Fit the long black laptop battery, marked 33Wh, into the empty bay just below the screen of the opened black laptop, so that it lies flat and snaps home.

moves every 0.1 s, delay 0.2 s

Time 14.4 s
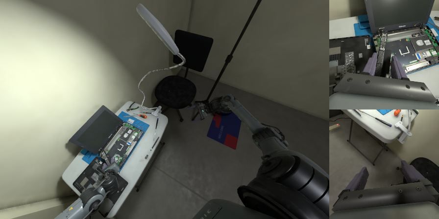C559 R549698352430571503469465588094e614628281 L408697271460572557584503554040e385602183

L498499524500517501500
L499499523499517501500
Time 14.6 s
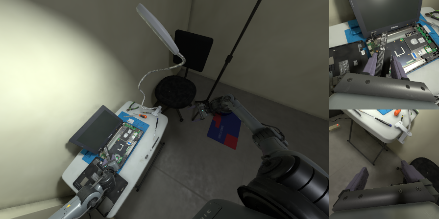C559 R549698352430571503469465588094e614628281 L408697275465571561589505545040e384600186

L499499523499517502500
L499499523500517502500
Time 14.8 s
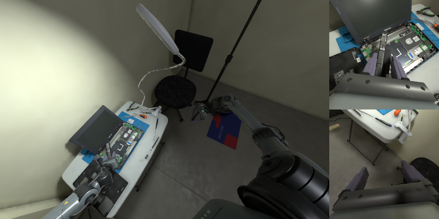C559 R549698352430571503469465588094e614628281 L407697282475571566595506529040e384598188

L499499522500518501500
L499499522500518501500
